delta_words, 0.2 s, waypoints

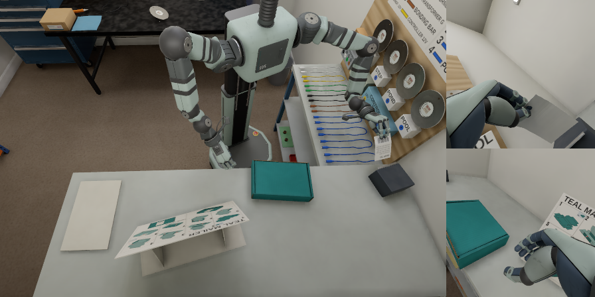R 35 842 438, 39 91 13, 31 0 -95, 30, tips 12 18 105, 18 61 106, 4 61 105, -11 61 102. L 691 838 548, 27 44 -86, -12 90 42, 0, tips 12 -36 103, 21 -42 105, 3 -44 104, -8 -35 47. Base. Camera 1874, 0 86 50, 100 0 0

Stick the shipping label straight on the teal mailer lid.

R right 0 open 1t500500500i500500500m500500500r500500500 L left 41 down 1 near 10 cw 2t504474486i495515493m501512492r500500500 B500500500
